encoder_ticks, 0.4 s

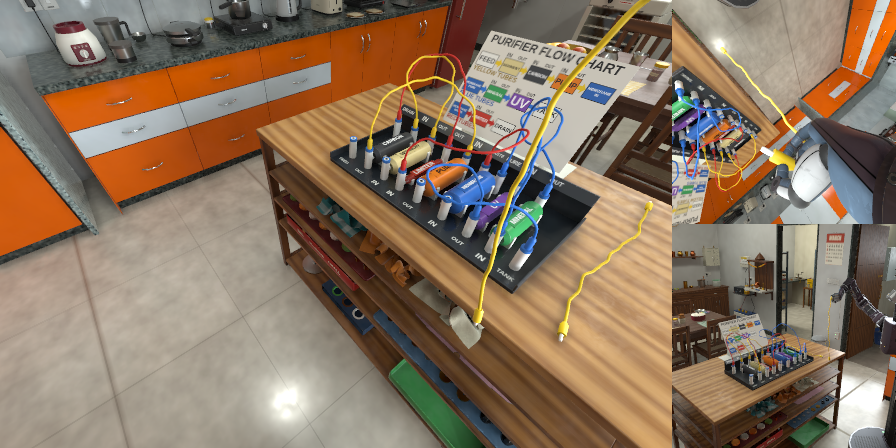R joints 127 67 -76 102 108 -79 -96, 470 -254 548, 94 -7 -34, -14 83 -55, 1, tips 14 31 89, 15 51 91, 5 37 53, -9 36 47, -18 35 43. Torso joints 745. Base. Head 10 46. Camera 129 12 607, 69 13 -72, 18 -98 0
3494,2814,1179,3212,3281,1145,961,1,14,31,89,15,51,91,5,37,53,-9,36,47,-18,35,43,745,0,0,2048,2164,2568

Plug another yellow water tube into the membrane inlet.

3493,2815,1178,3210,3281,1145,960,0,19,47,80,19,34,79,5,38,53,-9,36,47,-18,35,43,745,67,105,1947,2164,2568
